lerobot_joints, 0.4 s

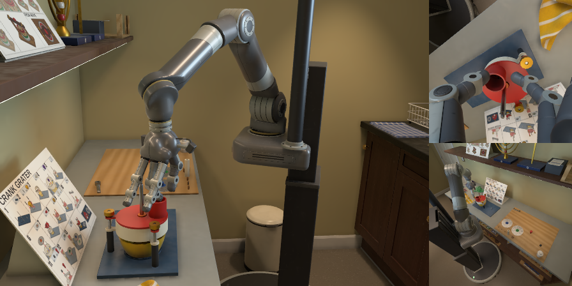R joints -70 35 0 86 -21 75 -28, 262 557 226, -3 -7 -100, 23 97 -8, 36, tips 0 -31 176, 30 123 158, 0 28 178, -30 125 157. Torso joints 791. Base. Camera -135 1535 672, 24 -93 -28, -96 -26 3
{"j1.pos": -70.1, "j2.pos": 35.3, "j3.pos": -0.2, "j4.pos": 85.6, "j5.pos": -20.5, "j6.pos": 74.9, "j7.pos": -28.2, "grip.pos": 24, "thumb_x.pos": 0.0, "thumb_y.pos": -30.9, "thumb_z.pos": 175.6, "index_x.pos": 30.3, "index_y.pos": 123.1, "index_z.pos": 158.5, "middle_x.pos": 0.0, "middle_y.pos": 28.4, "middle_z.pos": 177.7, "ring_x.pos": -30.3, "ring_y.pos": 124.5, "ring_z.pos": 157.2, "t1.pos": 790.8, "forward.pos": 0.0, "left.pos": 0.0, "turn_left.pos": 0.0}

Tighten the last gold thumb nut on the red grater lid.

{"j1.pos": -68.7, "j2.pos": 41.7, "j3.pos": 4.8, "j4.pos": 76.4, "j5.pos": -28.0, "j6.pos": 79.3, "j7.pos": -50.8, "grip.pos": 24, "thumb_x.pos": 0.0, "thumb_y.pos": -31.0, "thumb_z.pos": 175.5, "index_x.pos": 30.3, "index_y.pos": 125.0, "index_z.pos": 156.6, "middle_x.pos": 0.0, "middle_y.pos": 28.4, "middle_z.pos": 177.7, "ring_x.pos": -30.3, "ring_y.pos": 123.9, "ring_z.pos": 157.5, "t1.pos": 790.8, "forward.pos": 0.1, "left.pos": 0.0, "turn_left.pos": 0.0}
